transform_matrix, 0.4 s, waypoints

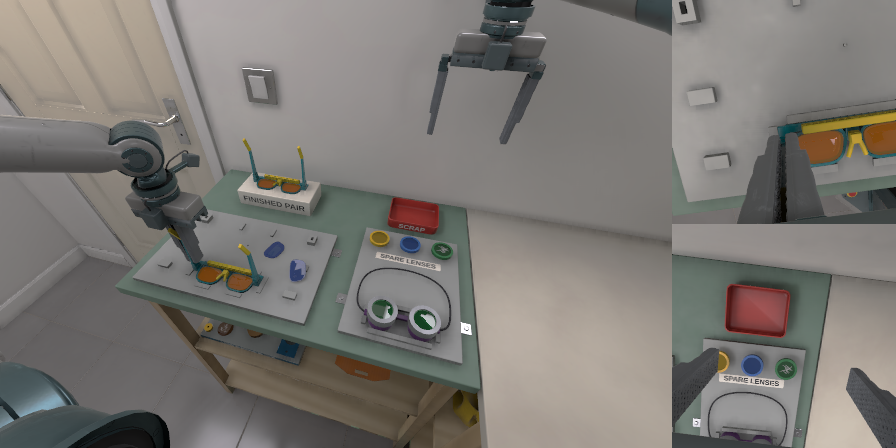R 723 -66 266, 0 0 -100, 0 -100 0, 128. L 426 447 41, 0 0 -100, 3 -100 0, 5. Base. Camera 134 27 521, 69 21 -69, 30 -96 0
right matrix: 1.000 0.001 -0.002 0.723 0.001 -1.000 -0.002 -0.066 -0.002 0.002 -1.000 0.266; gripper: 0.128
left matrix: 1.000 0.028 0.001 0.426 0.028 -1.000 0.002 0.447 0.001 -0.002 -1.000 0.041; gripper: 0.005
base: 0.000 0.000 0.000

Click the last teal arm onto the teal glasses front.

right matrix: 1.000 0.000 -0.003 0.723 0.000 -1.000 -0.002 -0.066 -0.003 0.002 -1.000 0.266
left matrix: 1.000 0.029 0.000 0.426 0.029 -1.000 0.002 0.447 0.000 -0.002 -1.000 0.041; gripper: 0.021
base: 0.000 0.000 0.001
